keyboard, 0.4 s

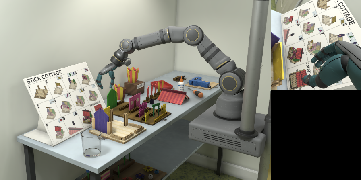R -138 474 1555, 0 100 -1, -99 0 -17, 30, tips 12 18 105, 18 61 105, 3 61 105. Base. Camera 653, 0 30 95, 100 0 0

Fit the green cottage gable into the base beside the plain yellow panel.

> d5 f7 w60 e16
